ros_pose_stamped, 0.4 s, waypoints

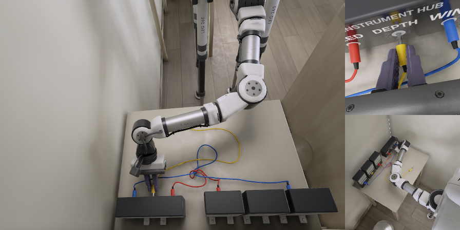R 822 -411 50, 62 -2 -78, -4 -100 0, 12. Base. Camera 949 -243 782, -49 -10 -87, 4 99 -14
pose: {position: {x: 0.8225, y: -0.4113, z: 0.0500}, orientation: {x: 0.943, y: -0.020, z: 0.331, w: 0.006}}
gripper: {position: 0.0120}
base: {forward: 0.0000, left: 0.0000, turn_left: 0.000}

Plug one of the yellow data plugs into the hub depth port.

pose: {position: {x: 0.8494, y: -0.4121, z: 0.0507}, orientation: {x: 0.942, y: -0.019, z: 0.335, w: 0.010}}
gripper: {position: 0.0000}
base: {forward: -0.0005, left: 0.0001, turn_left: 0.000}
